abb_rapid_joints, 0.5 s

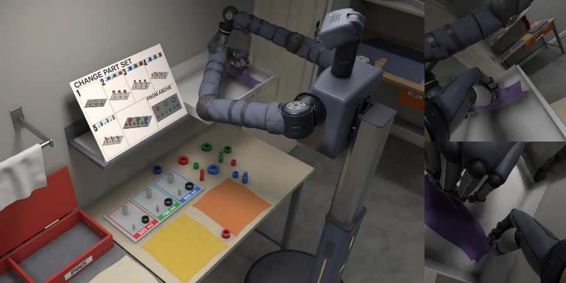R joints 86 14 -61 45 76 -92 -68, 693 -151 447, 19 -37 -91, -1 92 -38, 0, tips 15 32 124, 21 45 124, 4 44 124, -12 47 121, -28 49 109. L joints 76 15 -69 80 102 -52 -36, 549 -131 460, 6 -37 -93, -1 93 -38, 0, tips 15 -49 122, 23 -55 126, 4 -43 123, -12 -47 122, -28 -49 109. Torso joints 900. Base. Camera -466 1330 1431, 49 -62 -62, -76 -65 4
T_ROB_R: MoveAbsJ [85.8,14.1,-60.5,44.8,75.7,-92.0,-68.2], vmax, fine, tool0;
T_ROB_R: g_MoveTo 0.0;
T_ROB_R: Set_thumb [15.5,32.0,123.6];
T_ROB_R: Set_index [21.0,44.8,123.7];
T_ROB_R: Set_middle [4.1,43.9,124.2];
T_ROB_R: Set_ring [-12.5,47.0,121.2];
T_ROB_R: Set_little [-27.5,49.0,109.4];
T_ROB_L: MoveAbsJ [76.3,15.0,-68.9,80.1,102.2,-51.8,-36.3], vmax, fine, tool0;
T_ROB_L: g_MoveTo 0.0;
T_ROB_L: Set_thumb [15.1,-48.6,122.3];
T_ROB_L: Set_index [22.6,-54.8,126.1];
T_ROB_L: Set_middle [4.4,-43.1,123.4];
T_ROB_L: Set_ring [-12.1,-47.1,121.9];
T_ROB_L: Set_little [-28.0,-49.3,109.4];
Set_torso [900.2];
Set_base [0.0,0.0,0.0];

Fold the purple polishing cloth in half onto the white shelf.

T_ROB_R: MoveAbsJ [84.9,11.1,-63.0,44.5,72.7,-90.8,-66.1], vmax, fine, tool0;
T_ROB_R: Set_thumb [16.7,48.1,118.4];
T_ROB_R: Set_index [19.7,37.1,120.4];
T_ROB_R: Set_middle [4.4,41.8,123.1];
T_ROB_R: Set_ring [-12.4,46.8,121.1];
T_ROB_R: Set_little [-27.0,49.4,109.3];
T_ROB_L: MoveAbsJ [69.8,19.8,-66.2,83.4,104.1,-49.5,-42.4], vmax, fine, tool0;
T_ROB_L: Set_thumb [20.8,-80.3,102.3];
T_ROB_L: Set_index [19.0,-31.5,114.3];
T_ROB_L: Set_middle [4.9,-35.8,118.6];
T_ROB_L: Set_little [-27.9,-49.3,109.4];
Set_base [-0.1,0.0,0.0];
